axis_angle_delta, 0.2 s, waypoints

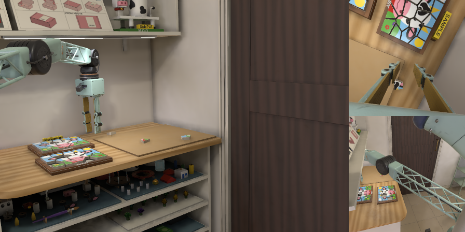R 893 697 58, 0 0 -100, -24 97 0, 52. Base. Camera 110 -885 425, 62 76 -18, 77 -64 -3

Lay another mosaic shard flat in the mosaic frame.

position: 0.0 0.0 0.0; rotation: 0.37 0.93 -0.03 0.1
base: 2.0 -0.1 0.0
